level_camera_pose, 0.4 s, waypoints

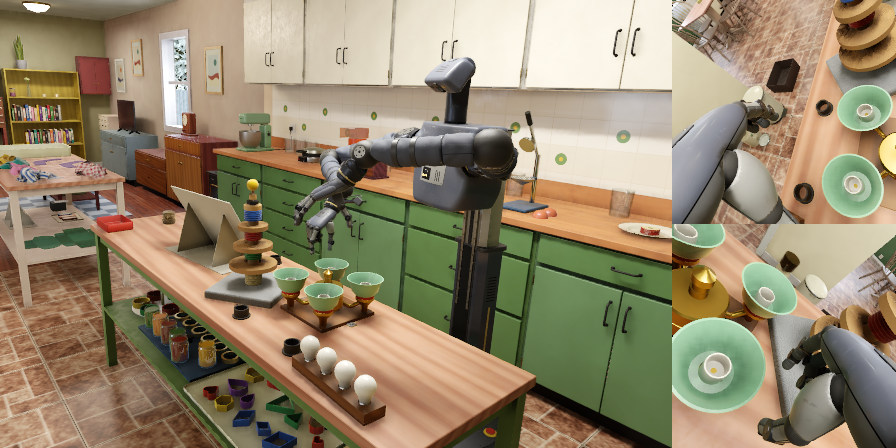R -33 512 1603, 1 100 0, -76 0 -65, 40, tips 15 9 125, 15 83 126, 6 44 74, -10 40 66, -22 39 60. L -20 346 1304, 0 100 0, 99 0 -15, 96, tips 15 22 117, 21 -116 118, 4 -117 119, -12 -117 116, -28 -112 97. Base. Camera 663, 1 26 97, 100 -3 0
R492628651501600500424500435040t500500500i500500500m500500500r500500500l500500500 L495587576500600500599500485096t500500500i500500500m500500500r500500500l500500500 B500500500

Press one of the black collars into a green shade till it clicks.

R481632669500600500409500459038t500502500i500499500l501500500 Lt501500500l500498498
